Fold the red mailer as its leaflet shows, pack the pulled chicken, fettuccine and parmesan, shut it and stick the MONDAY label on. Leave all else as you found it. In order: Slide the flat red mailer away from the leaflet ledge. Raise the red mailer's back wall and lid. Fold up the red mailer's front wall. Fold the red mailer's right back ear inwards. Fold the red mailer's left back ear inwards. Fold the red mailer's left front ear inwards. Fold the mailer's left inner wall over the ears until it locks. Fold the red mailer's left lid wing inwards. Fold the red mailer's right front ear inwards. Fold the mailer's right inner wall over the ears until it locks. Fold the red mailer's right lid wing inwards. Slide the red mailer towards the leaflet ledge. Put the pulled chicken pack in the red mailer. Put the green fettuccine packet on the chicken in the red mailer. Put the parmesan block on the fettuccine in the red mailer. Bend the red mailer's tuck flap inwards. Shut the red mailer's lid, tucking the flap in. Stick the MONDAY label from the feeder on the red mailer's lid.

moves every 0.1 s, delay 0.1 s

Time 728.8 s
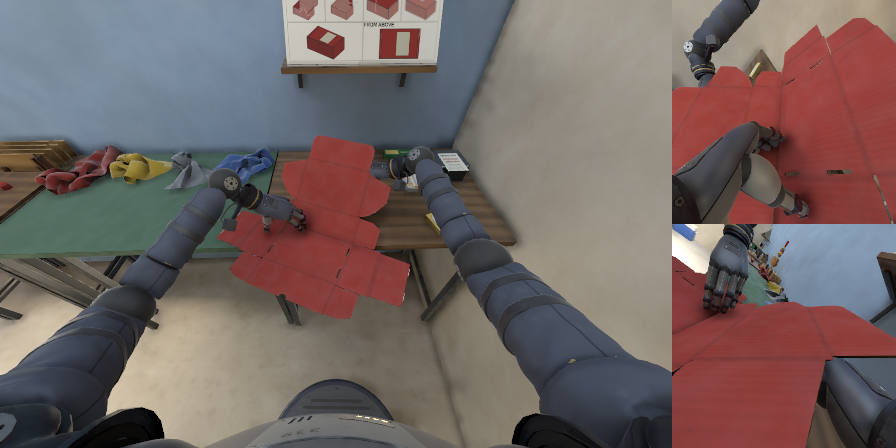C549 R520627397475596515413471540028t556604574i526640601m504654602r482645598l460623585e568594306 L459636364500599517400501496092t515507625i521399626m504399625r488399622l473403606e403605289 E501549

L499514501500500501500
L499516500r499499500
L499518500
L498519500
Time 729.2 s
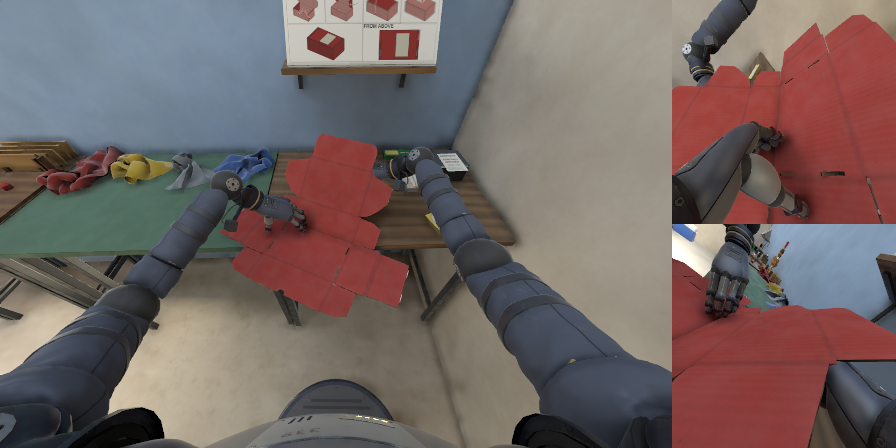C549 R519627398475596515413471540028t556604574i526640601m504654602r482645598l460623585e568594308 L459637365501598519400502497093t514508624i521399626m504399625r488400622l473402606e403606290 E501549

R505503503500502500500 L498519501
R511503502500505500500
R523503501501510499500e524513487 Lr499498500
R533503500501514499500 Li501501500
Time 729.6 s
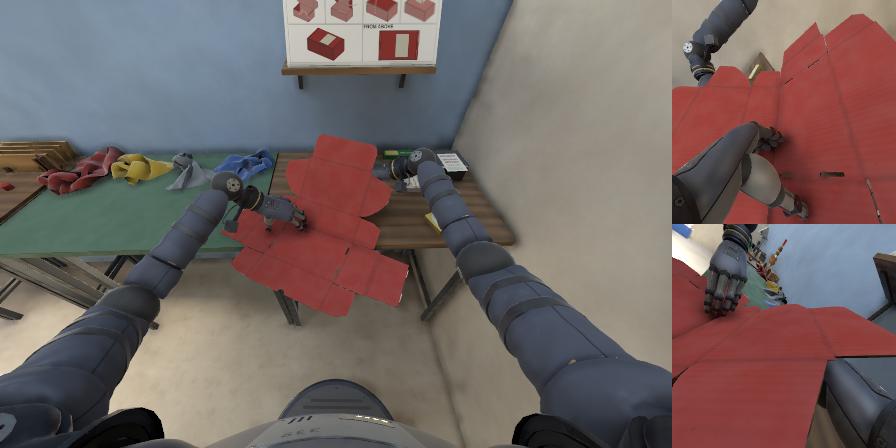C549 R523627397476596517415471544028t556604574i526640601m504654602r482645598l460623585e573598305 L459637365501598519400502497093t514508624i521399626m504399625r488400622l473402606e403606290 E501549

R538504498500518499500 Lt502499500
R536504496500520500500
R532503494501520499500 Lt502498500i501501500
R529504493501520499500
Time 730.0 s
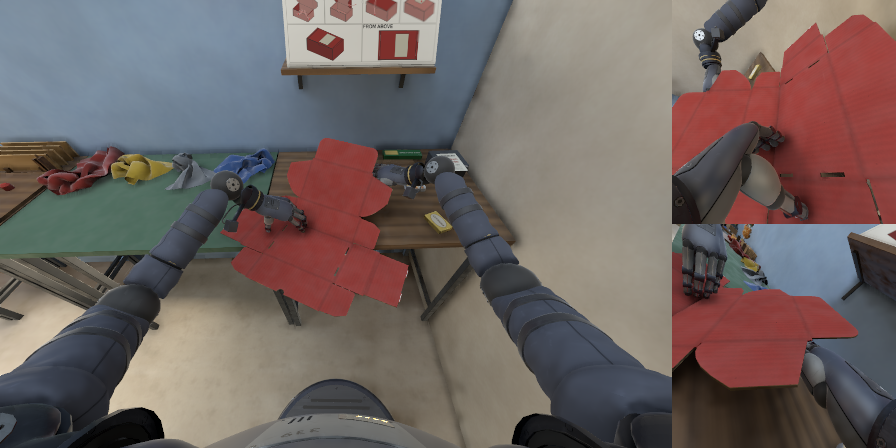C549 R538627395482595524430471565028t555604574i526640601m504654602r482645598l460623585e585605294 L459637365501598518400502497094t514509624i521399625m504399625r487398622l473402606e403606290 E501549

R521504495500516499500 Lt502497501
R514504497500511500500 Lt502496501r501501500
R507503501500506500500
hold
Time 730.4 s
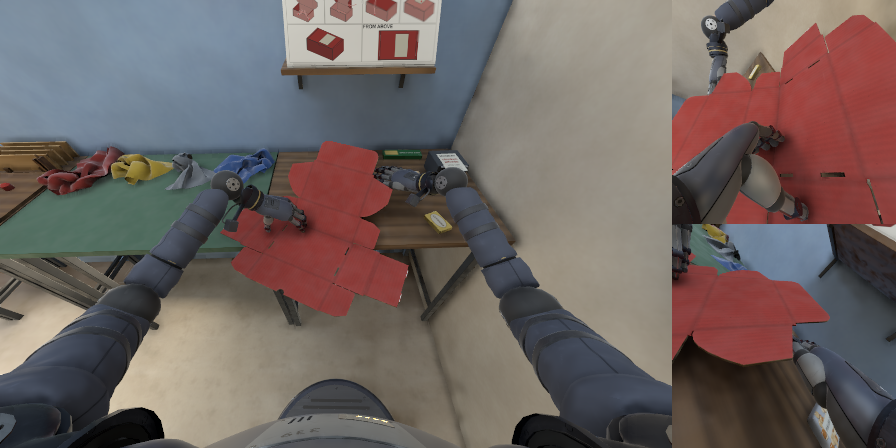C549 R547628392488595528445470578028t555604574i526640601m504654602r482645598l460623585e590609288 L459637365501598518400502497094t514509624i521399625m504399625r487398622l473402606e403606290 E501549

R499502504499500499500 Lt503496501
R499502503 Lt503495501
Lt503495502
Li501502501
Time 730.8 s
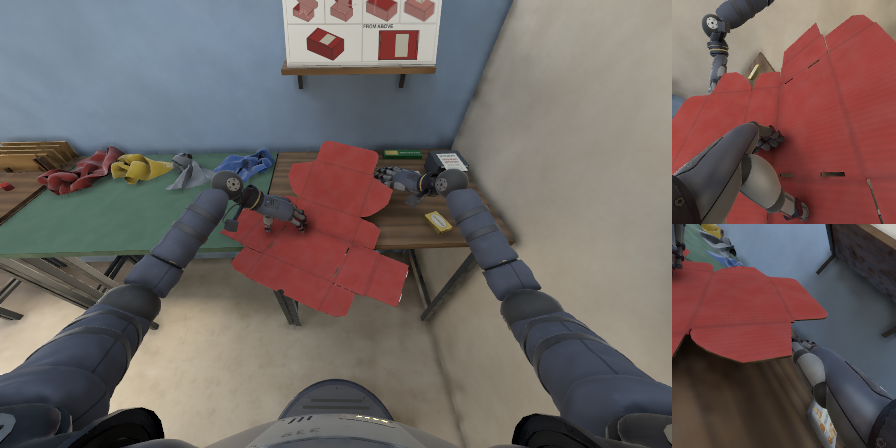C549 R547628392489595528445471578028t555604574i526640601m504654602r482645598l460623585e590609288 L459637365501598518400501497094t515508624i521399625m504399625r488399622l473402606e403606290 E501549

Lt503495502
R500503504
R500504505 Lt503495501
R499504506
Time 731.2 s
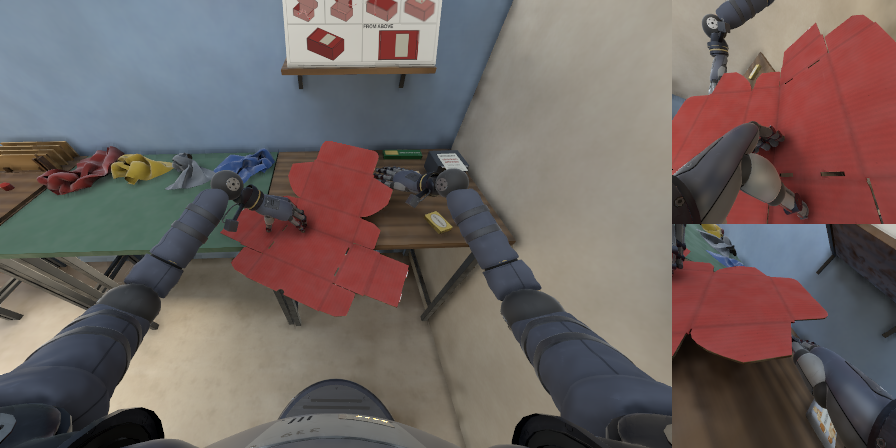C549 R547628392489595528445471578028t555604574i526640601m504654602r482645598l460623585e590608288 L459637365501598518400502497093t515507624i521399625m504399625r488399622l473402605e404606290 E501549

R499504505 Li501502501
Li501503501
hold
Lt503494501
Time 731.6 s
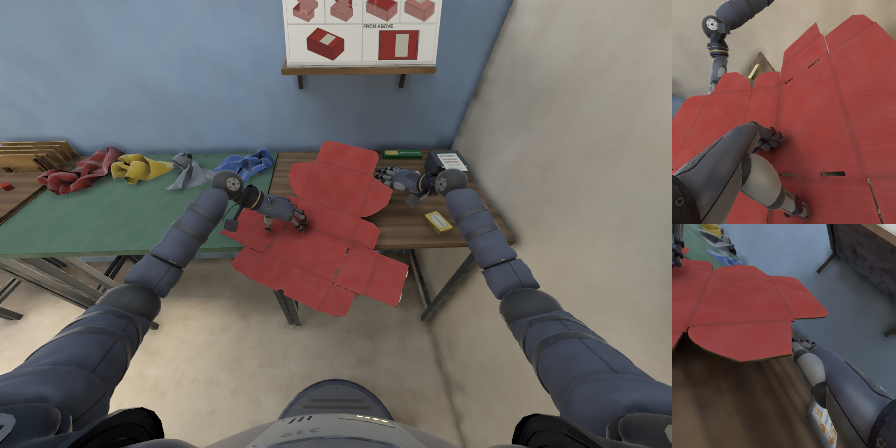C549 R547628393489595528445471578028t555604574i526640601m504654602r482645598l460623585e589608289 L459637365501598518400501497093t515508624i521399626m504399625r488399622l473401605e403605290 E501549

Rt501499500
Rt516486508i499496504m500495504r501499501
Rt523458526i497483514m500482514r502492508l501499502
Rt506430542i496477517m500468519r503479517l504493508 Lt503493502i500503500
Rt465413541i497479513m499469515r504473518l508488512
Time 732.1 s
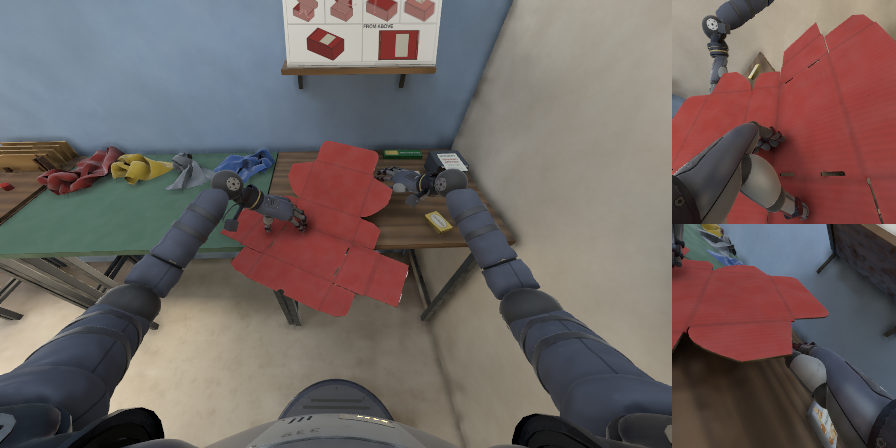C549 R547628393489595528445471578048t577564600i523622617m505634617r484635607l462621588e589608289 L459637365501598518400501497094t515508624i521399625m504399625r488399622l472401605e403605290 E501549

Rt445426523i498484507m499476509l509487512
Rt456456506m500484503r502484507l506492507 Li500504501
Rt478478498m500491502r501489504l503495504
Rl502495503 Lt503492502
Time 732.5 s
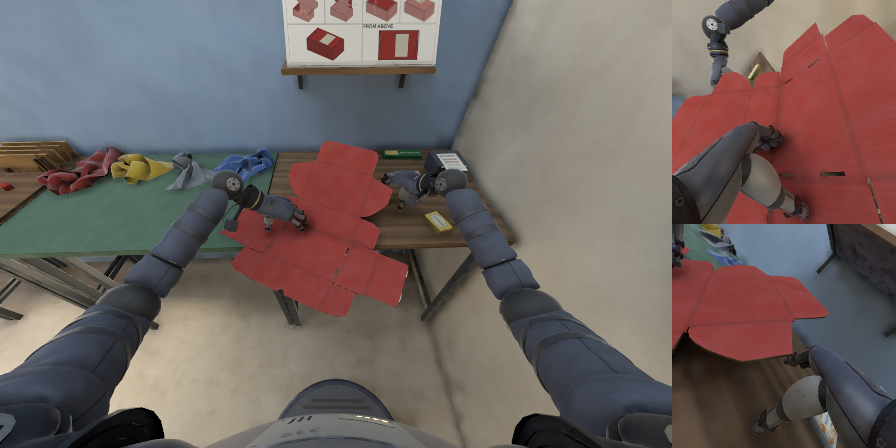C549 R547628393489595528445471578096t521490624i521602625m504607625r487608621l470607601e589608289 L459637365501598518400501497094t515508624i521399625m504399625r488399622l472401605e403605290 E501549

R501502500t493507500i500496500m500492500r500491501l502492505
R504501493499499501500t494512501i500491500m500488500r500487500l501490505 Li501505502
R509500482t496513500m500489500r500488500
R514499468498498502500t499504500i500495498m500489500r500489500l500494503
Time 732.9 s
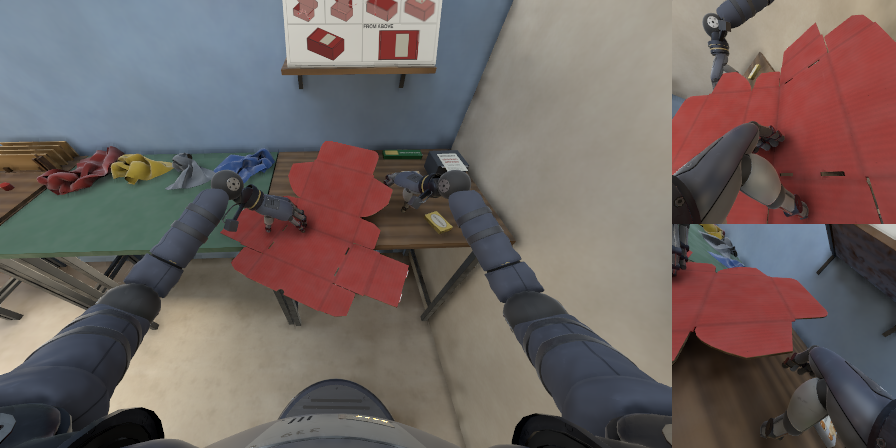C549 R549628388488595528444471578078t515501625i521592626m504596625r487595621l472596606e593609285 L459637365501598518400501497093t515507624i521399625m504399625r488399622l472401605e404605290 E501549

R517499458497497503500t500505500i500500499m500495500r500494500l501494503
R518498454498497503500i500496500m500495500r500496500 Lt503492502i500505501
R513498454498496503500t500507500i500498500m500501500
R503499454498494502500t500501500m500498500 Li500505501
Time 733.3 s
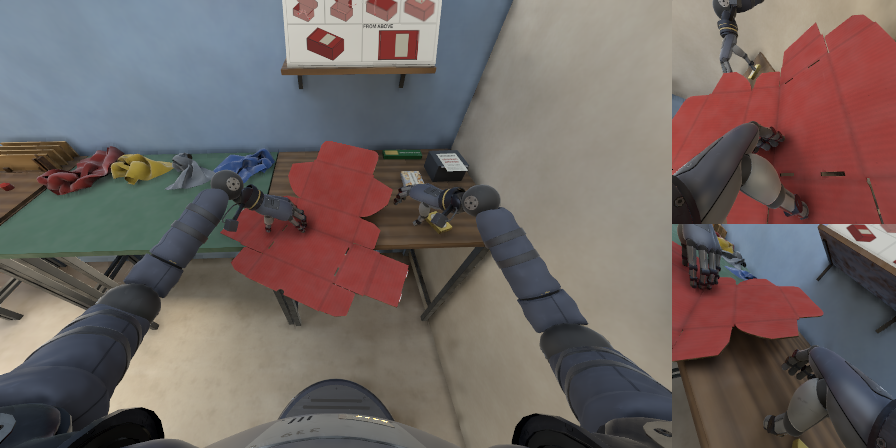C549 R556626368483595525442470576068t515506625i521589626m504589625r488589621l473591609e605611269 L459637365501598518400502497093t515508624i521399625m504399625r488399622l472401605e403606290 E501549

R493500455499492502500t500504500i500498500m500498500
R482502455500490502500t500498500i500499500m500498500
R476502456500489502500 Lt503491502i501506501
R473503457500489502500e506503474
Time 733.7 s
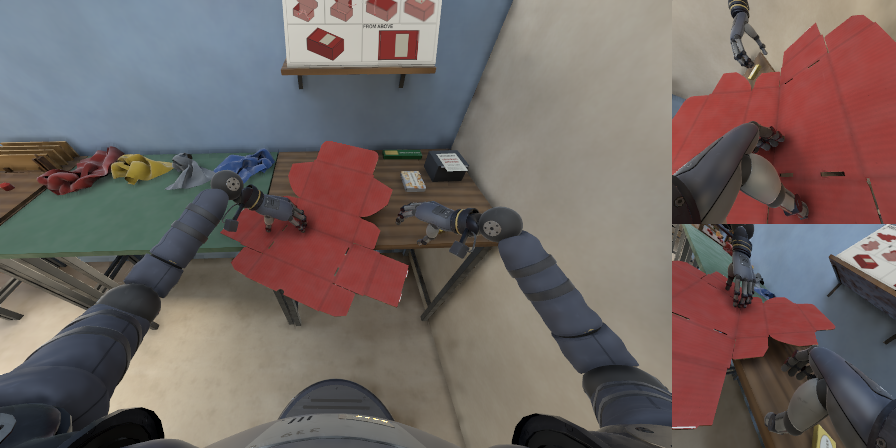C549 R550626348478595523433468567067t515506625i521588625m504588625r488589621l473590609e612611255 L459637365501598518400502497093t515508624i521399625m504399625r488399622l472401605e403606290 E501549

R473502457501489502500e504503474
R471503456501488503500 Lt503491501
R471503457500488502500
R470504459500489502500
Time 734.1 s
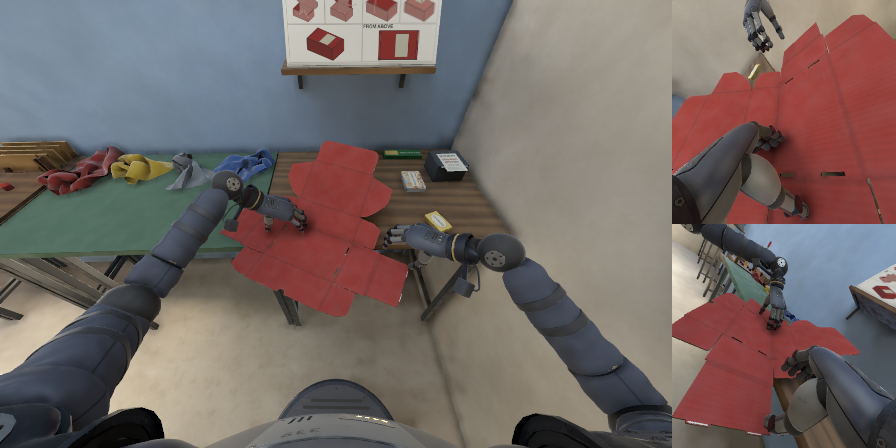C549 R538626328471593521424464555068t515506625i521588625m504588625r488589621l473590609e614612245 L459637365501598518400501497094t515508624i521399625m504399625r488399622l472401605e403606290 E501549

R468505462500489502500 Lt504490502
R464507465500488501500 Li500507502
R462509471500489501500
R464513477499491500500 Lt504489502
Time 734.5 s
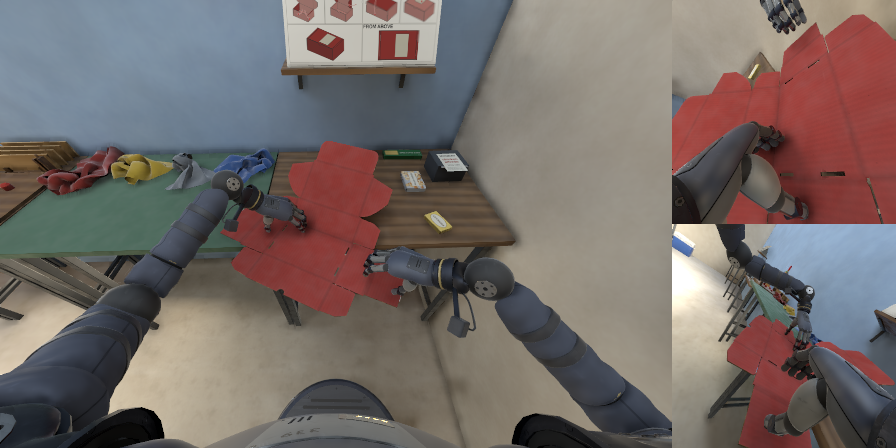C549 R523628311467593517417462541068t515506625i521588625m504588625r488589621l473590609e611615241 L459637365501598518400501497094t515508624i521399625m504399625r488399622l472401605e403606290 E501549

R471517485499493500500e482516499
R484521497 Lt504489503i500508502
R494523504
R499519506
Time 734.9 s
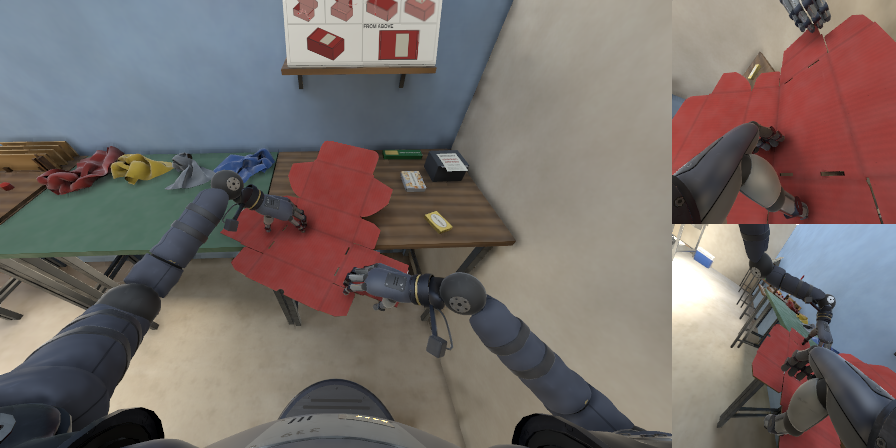C549 R515637307466593515415463536068t515506625i521588625m504588625r488589621l473590609e606619239 L459637365501598518400501497093t515508624i521399626m504399625r488399622l472401605e404605290 E501549

R500512507 Lt504489502
R501505508
R503502510 L498518500499498501500
R506501514500499500500 L498516501499497501500i501508501
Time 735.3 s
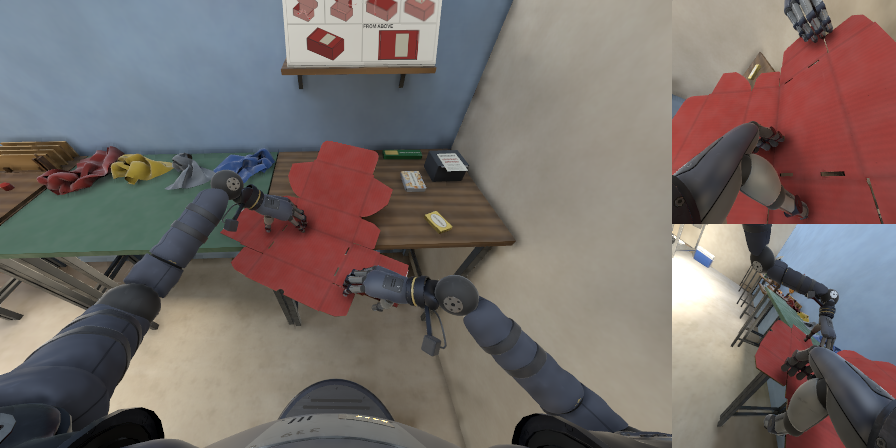C549 R515639309466593515415463536068t515506625i521588625m504588625r488589621l473590609e606620240 L459637365501598518400501497093t515508624i521399626m504399625r488399622l472401605e403606290 E501549

R509501518 L499515501498496501500
R511501519 L499515501498494501500i500509501
R511501519499499500500 L499515501499493501500t505489502
R511501519 L498514500499493501500
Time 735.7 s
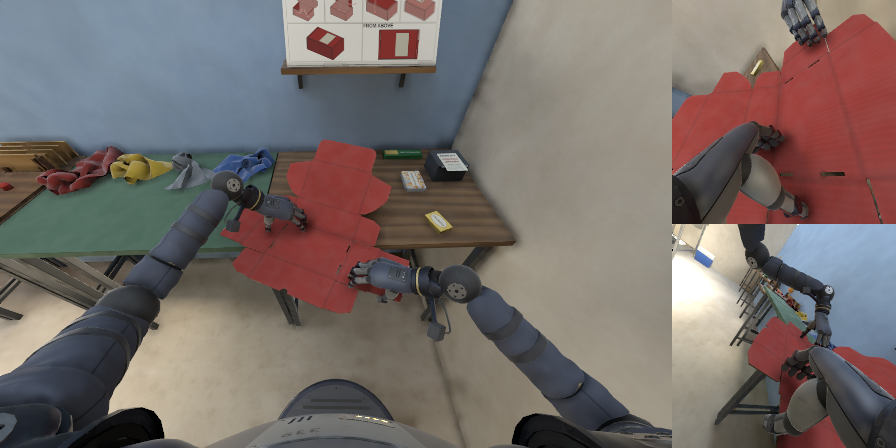C549 R520639315465593514414463535068t516505625i521588625m504588625r488589621l473590609e608618244 L459637366499598518400501490093t514507624i521398624m504399625r488399622l472401605e403606289 E501549

R511501519500499500500t498501500 L497514500498493501500i500510502
R510501520 L497514500498492501500
R510501520500499500500t497501500 L497514500499492501500i500511503
R510501520 L497514500499492500500
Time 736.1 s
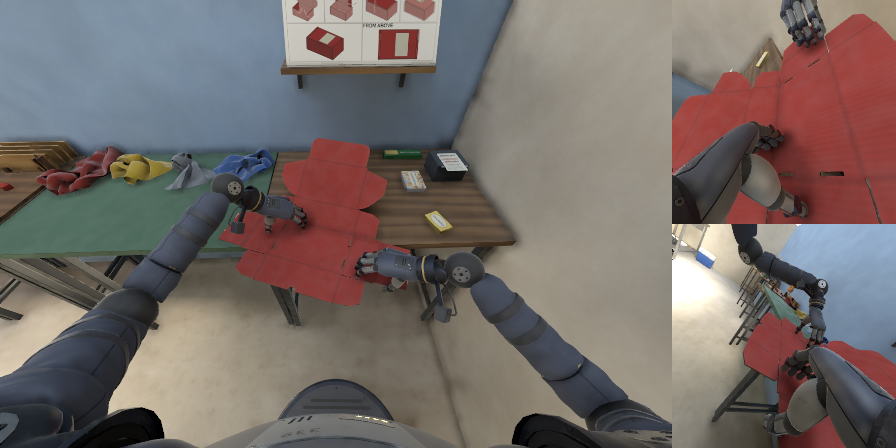C549 R525638324465593514414462534068t516505625i521588625m504588625r488589621l473590609e609616248 L459637366497598518402501479093t514506624i521398625m504399625r488399622l472401605e402607288 E501549

R510502521500499500500 L497514500498492500500i500512503
R509502522500498500500 L497514500498492501500t507489503i501512503
R509501522 L497514500499492501500
R508501522t497501499 L497514500499492500500t507490502
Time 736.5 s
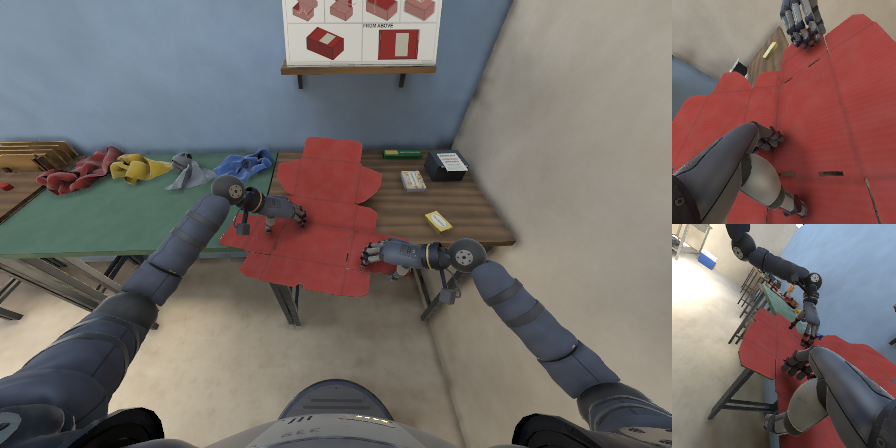C549 R529639331465593513413462533068t515505625i521588625m504588625r488589621l473590609e608615253 L459637366495598518404501471092t514506625i521398625m504399625r488399622l472401605e402608286 E501549

R508501523500499500500 L497514500498492500500t507491502i501513503
R507501523 L497514500498492501500t504496501i500506501m500501500
R507501523500498499500 L498515500499492501500t501494501i500505501m500502500
R507502523t499500500 L497515499499492501500t501495501i500504501
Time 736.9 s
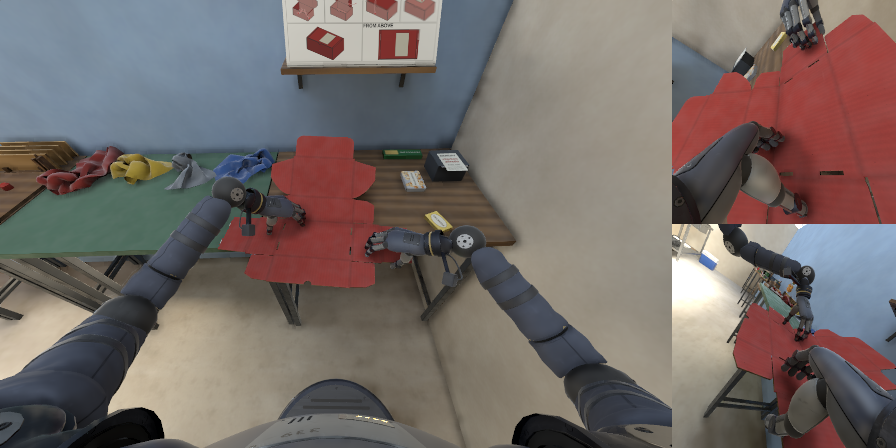C549 R532639340465593513413462531067t514506624i521588625m504588625r488589621l473590609e606615260 L459637367494598517408501461091t514506625i520399625m504400625r488399622l472401605e402609285 E501549

R506501521 L497514499498492500500t501496501
R504501517 L497514500498494500500t503497501i501503501
R502501511499499500500 Lt503499501
Rt499500501 Lm500499500
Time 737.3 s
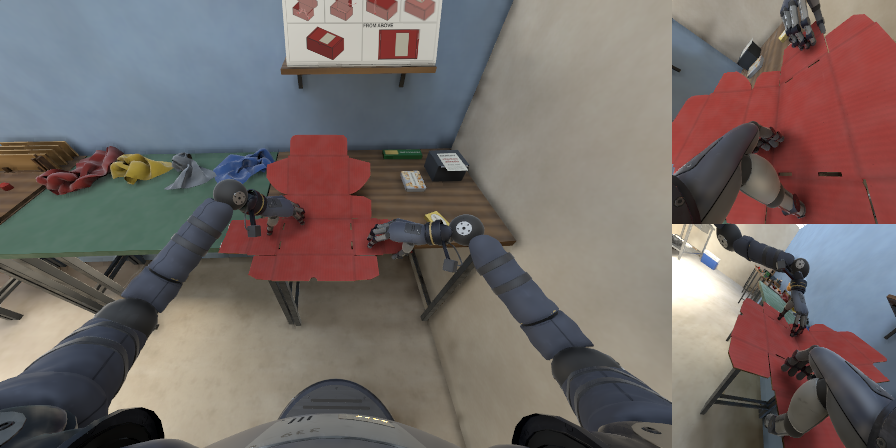C549 R534639346465593512412463530067t515506624i521588625m504588625r488589621l473590609e604614265 L459637367493598517411501454090t512505625i520398625m504401625r488399622l472401605e402610284 E501549

R500501503500500500500 Lt503500500i501502500
Rt499500500 L497514499498499501500t503498501i501503501m500500501
hold
Lt503499501i501503501
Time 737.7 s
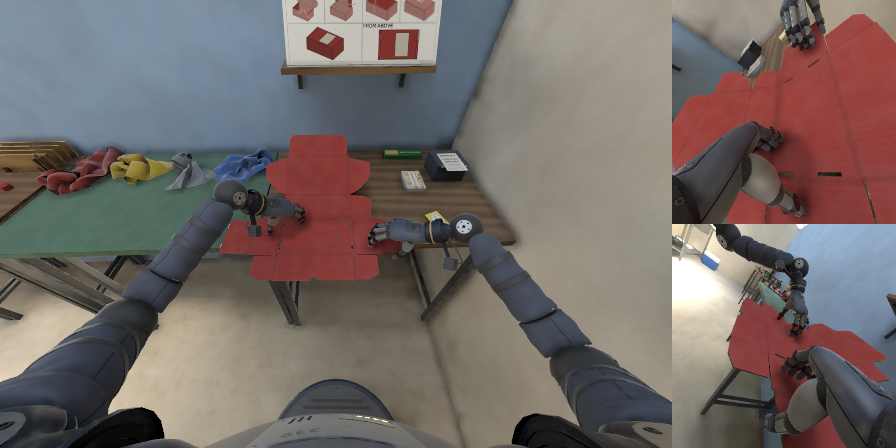C549 R534639346465593512412463530067t515506624i521588625m504588625r488589621l473590609e604614265 L459637367493598517411501453090t512505625i520398625m504400625r488399622l472401605e402610284 E501549

Rt498499500 Lt503497501i501504501
Lt503494501i501505501m500501500
L497514499498499501500
R499501501 Lt503495501
Lt504496501i501504501
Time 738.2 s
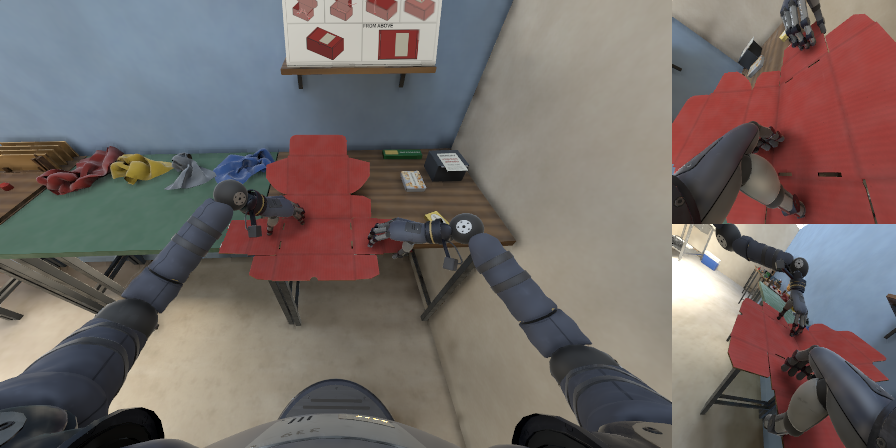C549 R534639346465593512412463530068t515505625i521588625m504588625r488589621l473590609e604614265 L459637367493598517412501453091t511506624i520398625m504400625r488399622l472401605e402610284 E501549

Lt504497501
Lt504498501i501503501
R500500502t499497500i500503500m500503500r500503500l500503499 Lt504499500m499500500
R500496501t499487500i500512500m500512500r500511500l499509496 Lt504500500i501502500
R500491500500501500500t499484499i500512500m500513500l499509496
R500483498500503500500t501490499r500509500l500507497 Lm500499500
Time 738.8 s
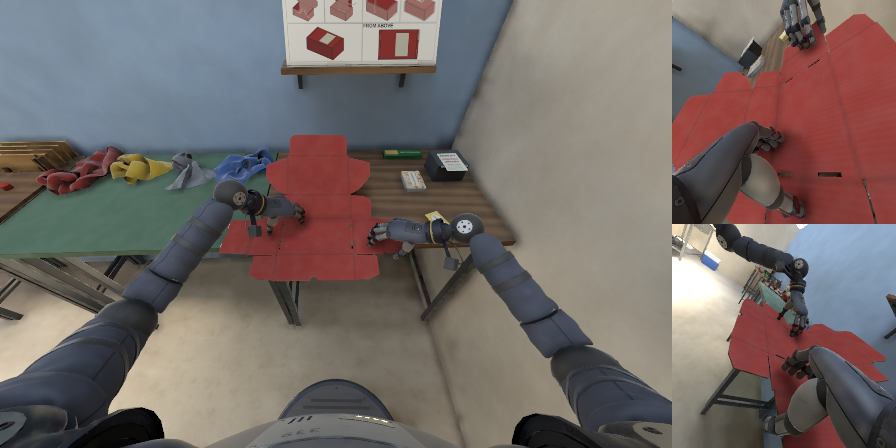C549 R534637346465593512412462530085t513496625i521597626m504596626r487596622l472595607e605614265 L459637367493598517412501453092t511506624i520398625m504400625r488399622l472401605e402610284 E501549

R501476497499504500500t502499500i500502500r500504500
R504478511499508498500
R509487532498513496500 Li501502501
R513495548498516496500
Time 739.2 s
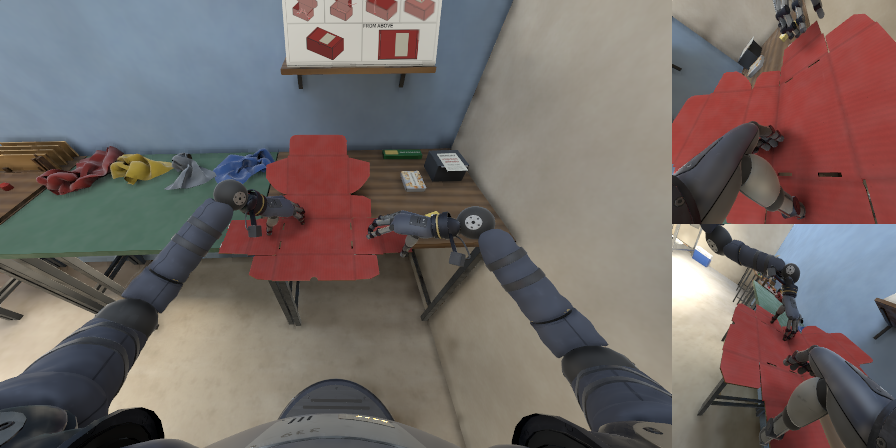C549 R536628348468593515415464539095t515492624i521601626m504601625r487602622l472601604e607611268 L459637367492598517412501453092t511506624i520398625m503400625r488399622l472401605e402610285 E501549

R514499555498518495500
R515501557498519494500
R515500557498519494500
R515501557498518495500
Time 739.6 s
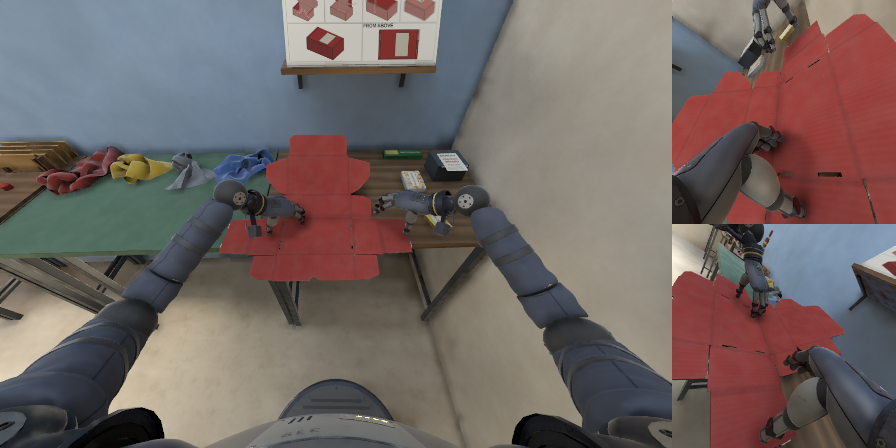C549 R543627370479596519426472561094t515492624i521601626m504601625r487602622l472601604e601607280 L459637367493598517412501453092t511506624i520398625m504400625r488399622l472401605e402610284 E501549

R515501558498519495500
R515501558498519494500
R514500557498518494500
R511501546498515495500
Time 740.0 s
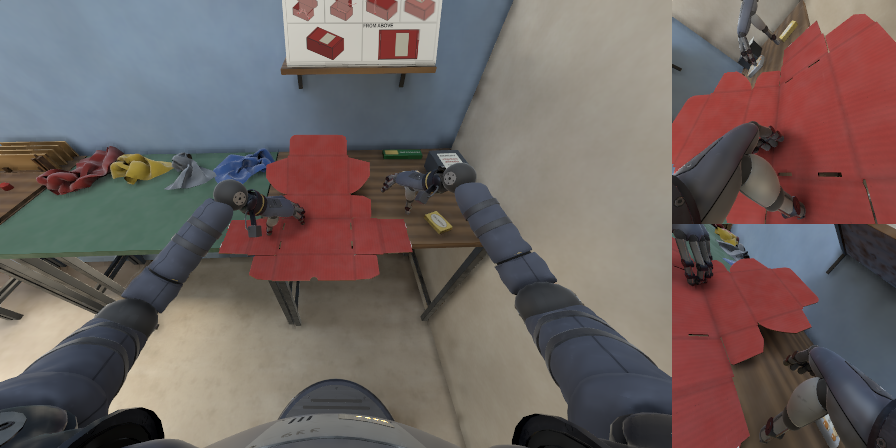C549 R550627394491598519443479580094t515492624i521601626m504601625r487602622l472601604e590600295 L459637367493598517412501453092t511506624i520398625m504400625r488399622l472401605e402610284 E501549

R508501533499511496500
R504502519500506497500
hold
hold
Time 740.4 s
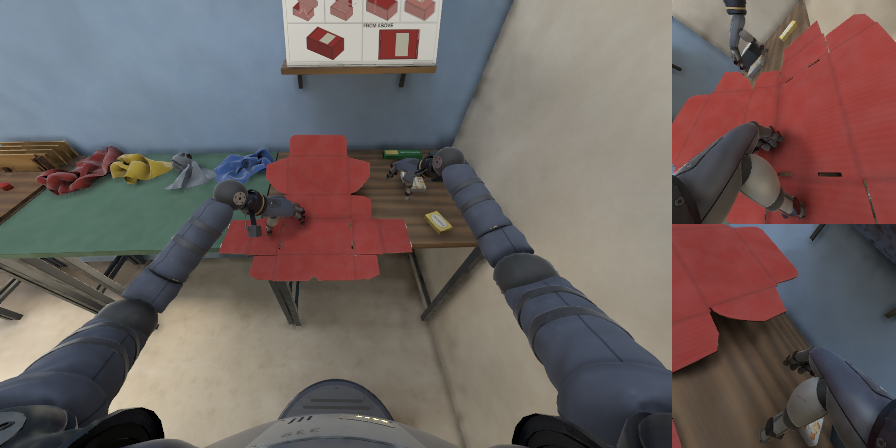C549 R554627405498598518454483587094t515492624i521601626m504601625r487602622l472601604e585596301 L459637367493598517412501453092t511506624i520398625m504400625r488399622l472401605e402610284 E501549

hold
R500502502t502501500i500501499
Rt527518502i501507498m500506500r500502500
Rt553546491i503525488m500523496r499512497l498504498
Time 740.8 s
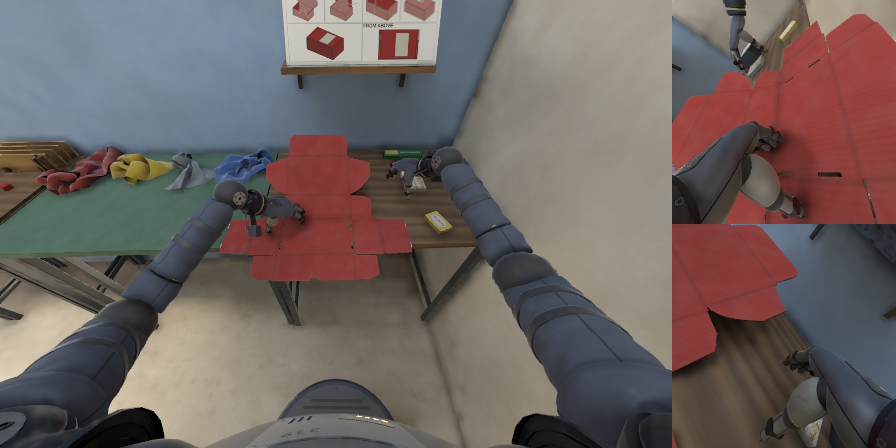C549 R554627405498598519454483587093t518494625i521602625m504602625r487602622l472601604e585596301 L459637367493598516412501453092t511506624i520398625m504399625r488399622l472401605e402610284 E501549

Rt554572471i504533480m500533491r498521493l494509495
Rt522583455i504529478m500536483r496530484l491515489
Rt490566460i503518484m501528481r496530479l490520481
Rt479537477m501514489l493513486
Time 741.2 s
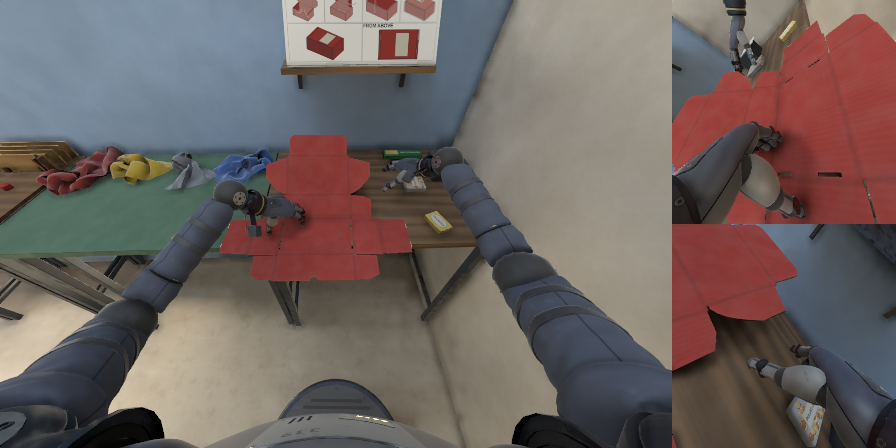C549 R554627405498598519454483587045t578579589i525635606m504642612r484630610l465613596e585596301 L459637367493598516412501453092t511506624i520398625m504399625r488399622l472401605e402610284 E501549

Rt488513492i501505494m500507493l497506493
Rt491505498l499501498
R499505502500499500500r500501499 Lt504496501i501505501m500504500r500503500l500501500
R497512504502498501500 Lt504491502i501507501m500505500
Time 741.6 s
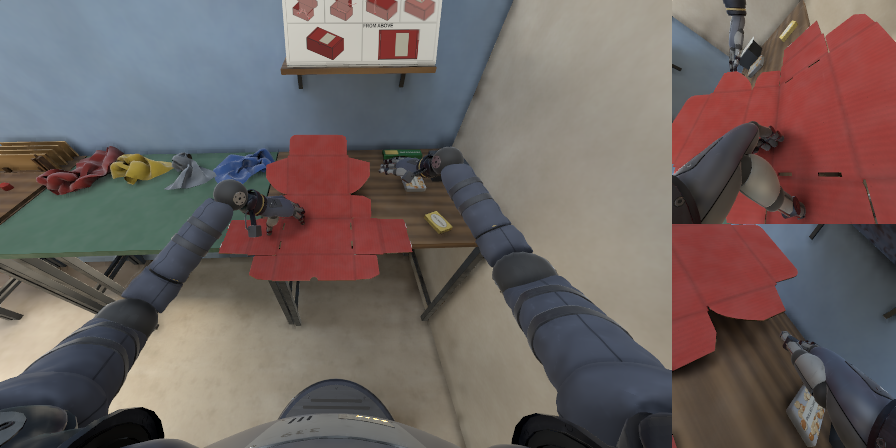C549 R554627405498598519454482587028t558603575i526639603m504653602r483644598l460623585e585596300 L459637367493598516412501453092t511506624i520398625m504400625r488399622l472401605e402610284 E501549

R495522506504495503500i501505494 Lt504485503i501510502m500506501
R492533508507492505500
R487536509508491505500 Lt504488502m500502500
R477527508506492504500
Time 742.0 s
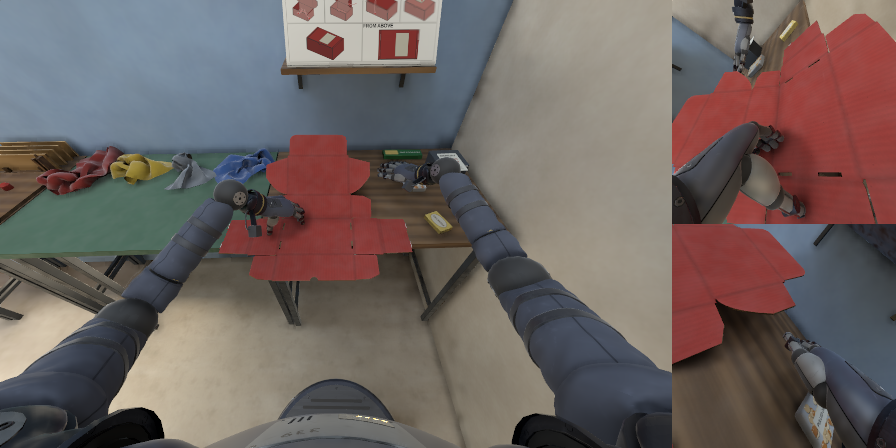C549 R551637407491596526447474581029t555604575i527641600m504653602r483645597l460623585e581601299 L459637367492598517412501453089t511505625i520399625m504403625r488401622l473405607e402610284 E501549

R469513507504492502500i500499500 Lt504488502m501503500
R464505506502493501500 Lt504489502i501509502
R464502504501495501500 Lt504490502i501508502m500500501
R465501503500496501500i500505494 Lt503492501
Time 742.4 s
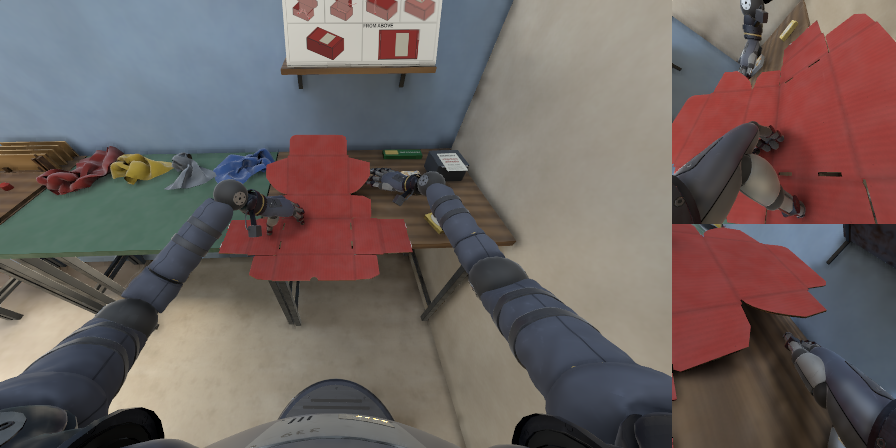C549 R538642410485594530440468573027t555604575i526638603m504653602r483645597l460623585e573600302 L459637367492598517412501453088t512505624i520398625m504405625r488402622l473405607e402610284 E501549

R467501502500497501500 Li501507501
R469500501501497500500 Lt503493501m500499500
R476497497501495500500 Lt504493501
R485491492500493500500 Lt504494501i501506501
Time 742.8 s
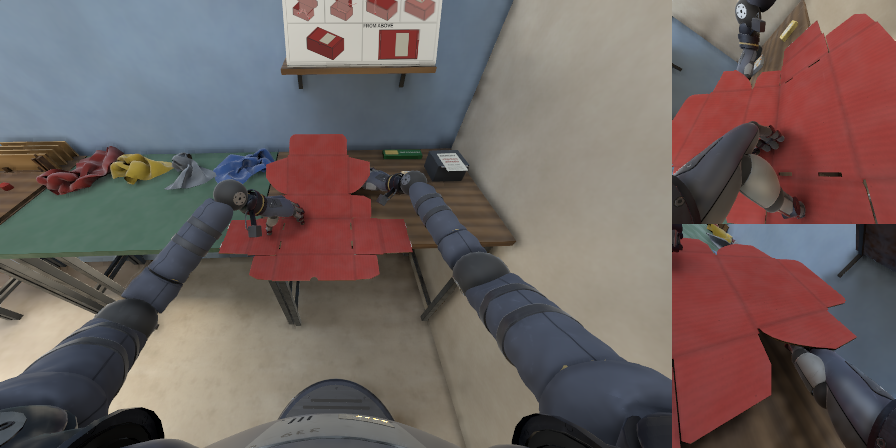C549 R525641409483594530437466570028t555604575i526641601m504653602r483645597l460623585e567600303 L459637367493598517412501453088t511506624i520399625m504405625r488402622l473405607e402610284 E501549

R495489490499492500500 Lt504495501i501505501m500498500
R499491492499493499500 Lt503496501
R499494495499495499500 L496509499
R499498499499498500500 L491496499498499500500t503497501
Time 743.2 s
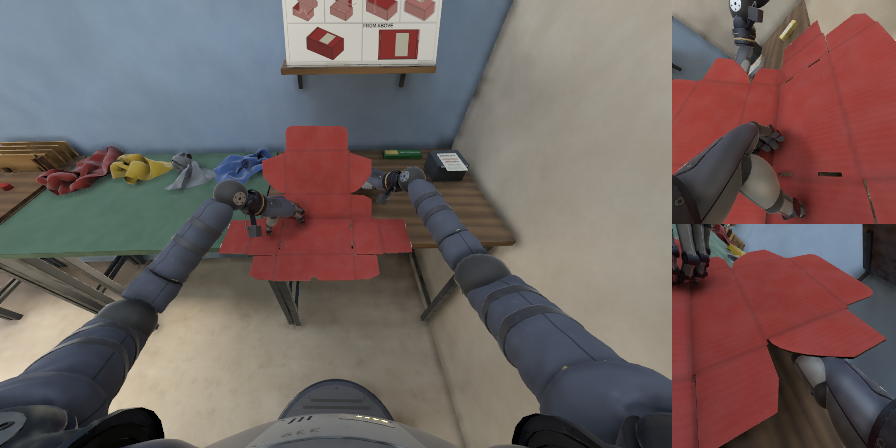C549 R522637405480594528429467563028t555604575i526641600m504653602r483645597l460623585e570601303 L459637367492598517412501453089t511506624i520398624m504404625r488402621l473405607e402610284 E501549

L480485499497496499500i501505501
L462483498496489497500t502501500i500502501m500499500
L448488495494484496500i500499500
L449494495494485495500
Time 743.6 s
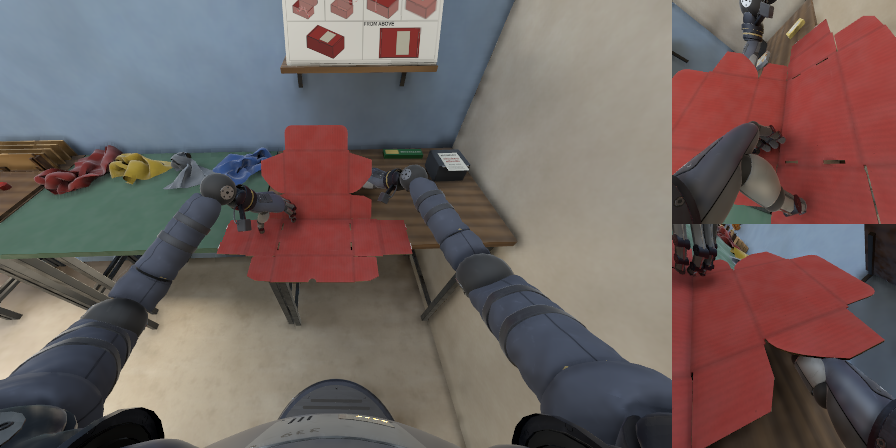C549 R522636404480594527429467562028t555604575i526641600m504653602r483645597l460623585e570601302 L448632365493599511417500444086t515503624i521402626m504403625r488402622l473405607e395606280 E501549

L470497498496491497500
hold
hold
hold
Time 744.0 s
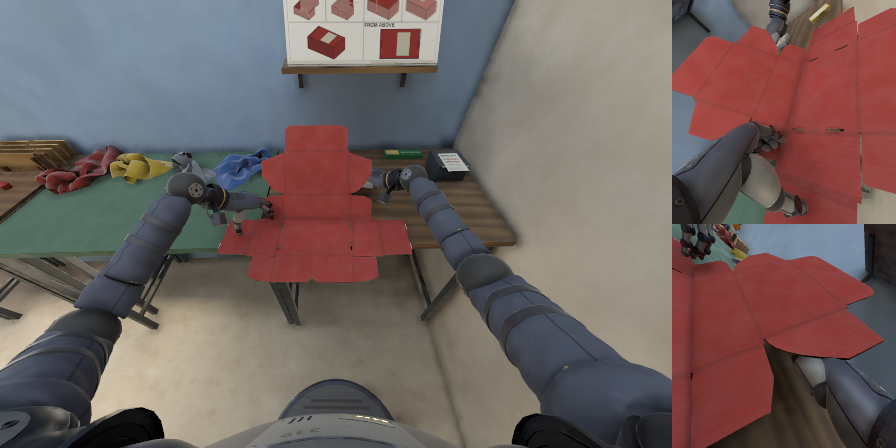C549 R522636404480594527429467562028t555604575i526641600m504653602r483645597l460623585e570601302 L437631364496600505424500435087t515504624i521402625m504402625r488402622l473405607e392605277 E501549

hold
hold
L488499499499497499500
L477500499498493497500
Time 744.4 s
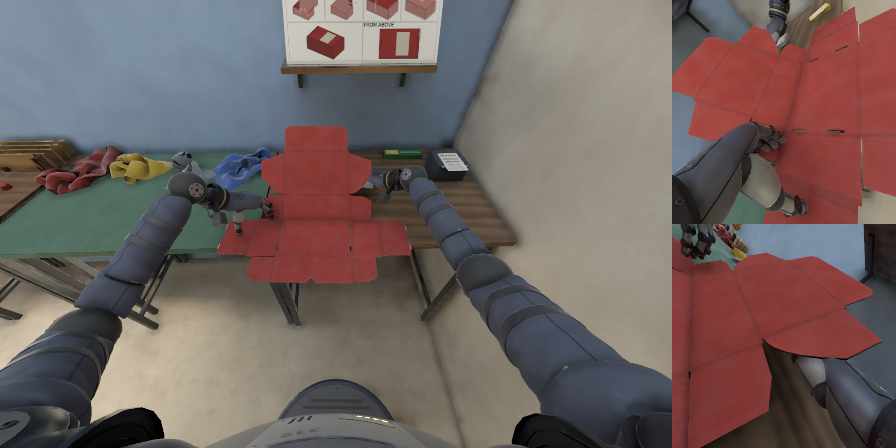C549 R523636404480594527429467562028t555604575i526641600m504653602r483645597l460623585e570601302 L437631364496600505424500435087t515504624i521402625m504402625r488402622l473405607e391605277 E501549

R500499499 L469504498497491497500
R500499499 L469508498497491497500
L479513498498494498500
L492516500
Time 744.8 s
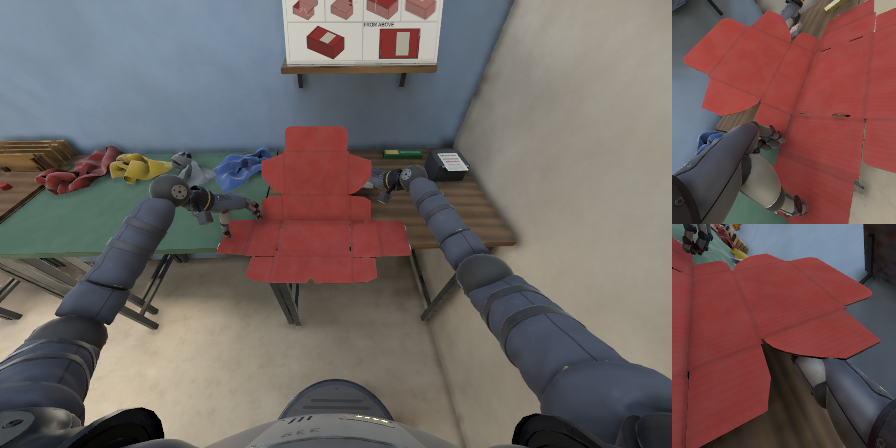C549 R523636404480594527429467562028t555604575i526641600m504653602r483645597l460623585e571601302 L425633363500600501433501426087t515504624i521402625m504402625r488402622l473405607e387604273 E501549

L500516500
L501513500
L501515499
L500519499
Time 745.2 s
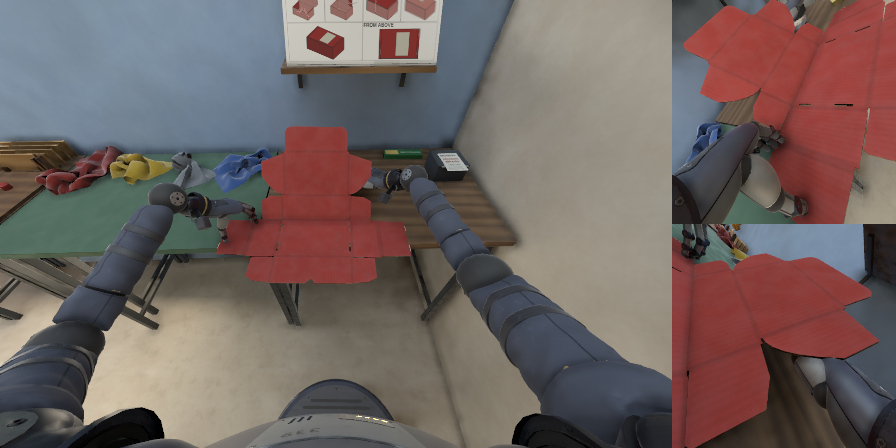C549 R522636404480594527429467562028t555604575i526641600m504653602r483645597l460623585e570601302 L424637364501600502433502425087t515505624i521402625m504404625r488402622l473405607e388605273 E501549

Ri501500500 L499522499m500497501
L499523498
Lt501497501m500495502
Ri500500499 Lt501496501m500494502
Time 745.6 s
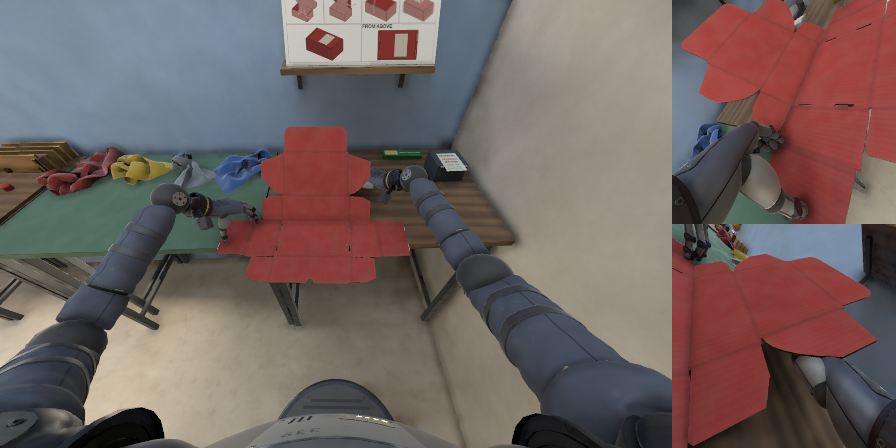C549 R522636405480594527429467562028t555604575i527640601m504653602r483645597l460623585e569601303 L424637365500600502434502425088t514507624i521402625m504405624r488402622l473405607e387606274 E501549

Lt502495501
L498524498m500493502
Ri500504495 Lt502495501m500492501
Ri500506493 L499524498t502494501
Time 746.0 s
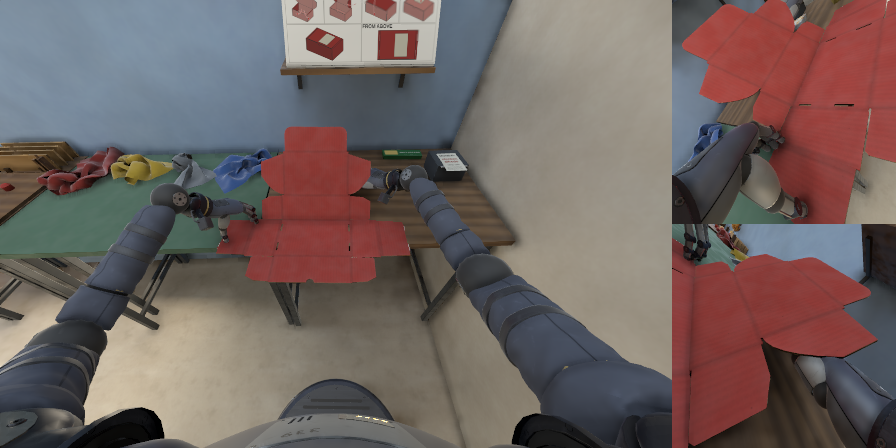C549 R522636405479594527429467562027t555604575i526637604m504653602r483645597l460623585e569601303 L424637365500600503434502425088t515506624i521402625m504405625r488402622l473405607e387606274 E501549

Lt502494502m500492502
R497503504 Lm500491502
R497503505 Lt502494502
Lt502494501m500490501
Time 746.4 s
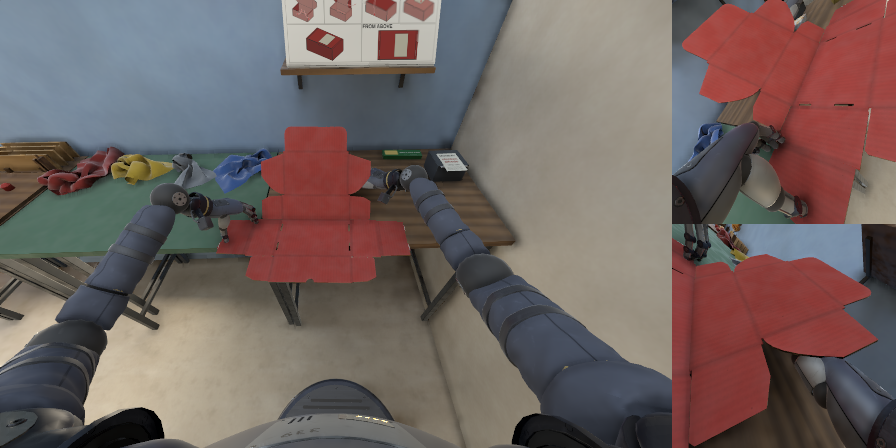C549 R522636405480594527429467562028t555604575i526641601m504653602r483645597l460623585e569601304 L424637365500600503434502425087t515505625i521402625m504404625r488402622l473404607e387606274 E501549

hold
Lt502494501m500489501
hold
R497502501500498499500 Lm499489500
R496499495499494499500 Lt502494501
